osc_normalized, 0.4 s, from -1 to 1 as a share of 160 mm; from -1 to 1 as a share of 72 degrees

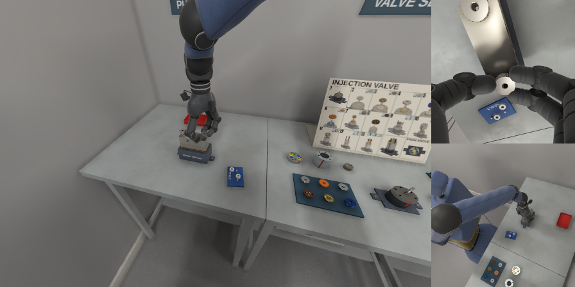R 603 72 118, 0 0 -100, 82 -57 0, 14, tips 0 -20 158, 15 16 159, -15 17 160. Base. Head 3 40. Camera 140 2 478, 76 4 -65, 5 -100 0

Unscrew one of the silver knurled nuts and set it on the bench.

[-0.004, -0.008, -0.002, -0.002, 0.001, 0.515, 1.00, 0.000, 0.000, 0.000, 0.000, 0.000, 0.000, 0.000, 0.000, 0.000, 0.000, 0.000, 0.000, 0.000, 0.000]
